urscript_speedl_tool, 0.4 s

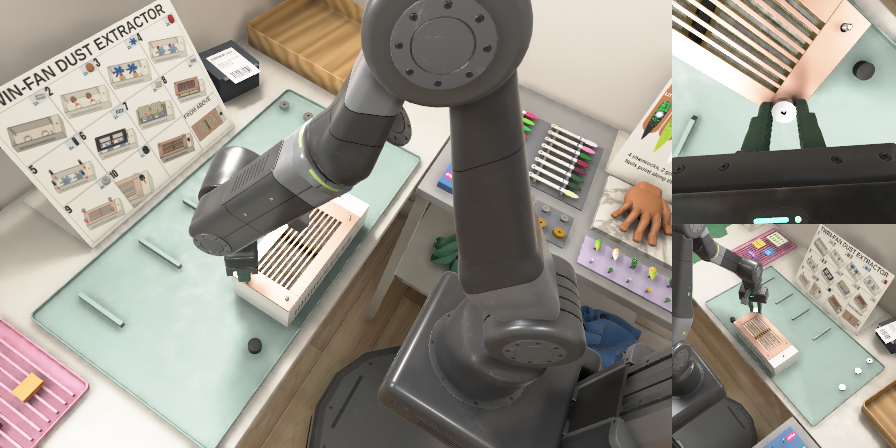R -72 695 385, 0 100 0, 14 0 -99, 24. Base. Camera 790, 10 82 57, 99 -12 0

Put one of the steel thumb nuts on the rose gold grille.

speedl(in_tool([0.001, -0.001, 0.000, 0.00, 0.00, 0.05]), a=5)
rq_move(174)
set_base([0.000, 0.000, 0.000])
